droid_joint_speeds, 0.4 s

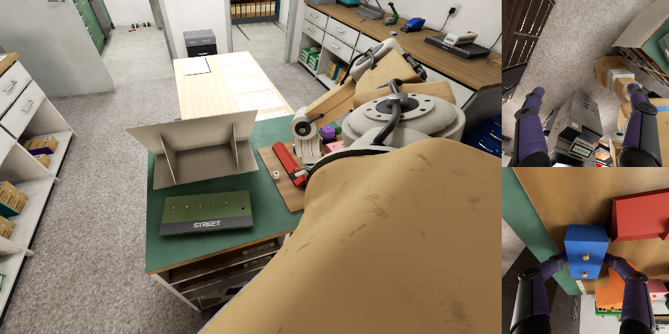R joints 67 82 -120 100 -59 -21 156, 108 -589 33, -27 -25 -93, 68 -73 0, 50, tips 0 -33 146, 0 33 147. L joints 150 0 146 46 -44 114 -161, 382 424 630, 0 0 -100, 0 -100 0, 126, tips 0 75 146, 0 -74 147. Torso joints 660. Base. Head -56 49. Camera 58 -67 667, 37 -55 -75, -83 -56 0

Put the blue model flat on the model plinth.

[0.00, 0.00, 0.00, 0.00, 0.00, 0.00, 0.00, 0.78, 0.000, 0.046, -0.014, 0.000, -0.064, -0.019, 0.00, 0.00, 0.00, 0.00, 0.00, 0.00, 0.00, 0.00, 0.000, 0.000, 0.000, 0.000, 0.000, 0.000, 0.000, 0.000, 0.000, 0.000, 0.00, 0.00]
